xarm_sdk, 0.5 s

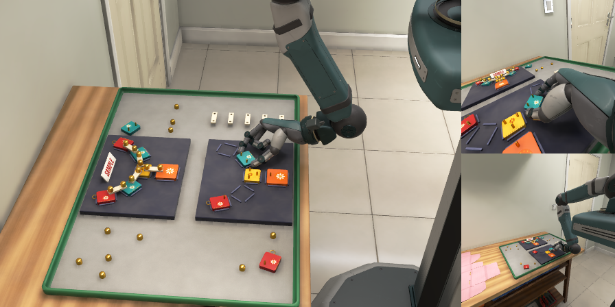R 456 9 35, 65 49 -57, 64 -76 8, 20, tips 15 23 124, 15 73 126, 6 44 67. Base. Camera 392 1045 945, 8 -75 -66, -100 -10 -1
arm.set_servo_cartesian([456.0, 8.8, 34.9, 172.3, -54.6, 46.4])
arm.set_gripper_position(179)
arm.move_thumb(15.1, 22.9, 124.4)
arm.move_index(15.0, 72.6, 125.9)
arm.move_middle(6.3, 43.7, 67.4)
base.move(0.0, 0.0, 0.0)

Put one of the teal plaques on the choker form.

arm.set_servo_cartesian([456.0, 8.7, 34.8, 172.3, -54.6, 46.3])
arm.set_gripper_position(233)
arm.move_thumb(15.1, 18.7, 124.6)
arm.move_index(14.8, 77.1, 126.1)
arm.move_middle(6.3, 43.8, 67.1)
